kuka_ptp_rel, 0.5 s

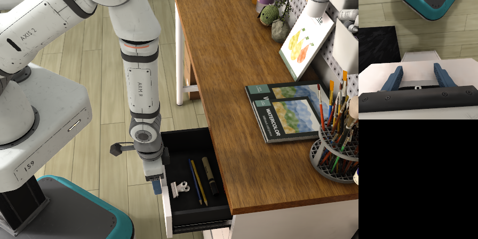R joints -27 48 133 -1 -5 -12, 388 166 58, 6 3 -100, -64 76 -1, 66. Torso joints 458. Camera 754 -302 905, -37 59 -72, 85 52 -1

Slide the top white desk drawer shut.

PTP_REL {A1 -0.15, A2 0.27, A3 0.27, A4 -0.93, A5 -3.15, A6 1.14}
